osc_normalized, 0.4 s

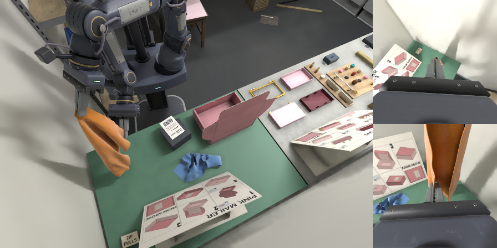R 508 -92 1065, 86 -20 -47, -22 -98 1, 2. L 541 -129 1318, 51 -43 -75, -75 -64 -15, 2. Base. Camera 857 116 1754, -45 6 -89, 19 98 -3

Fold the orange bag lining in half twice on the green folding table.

[-0.103, -0.141, 0.044, -0.009, 0.207, 0.446, 0.94, -0.044, 0.061, 0.001, -0.200, 0.247, 0.476, 0.92, 0.000, 0.000, 0.000]
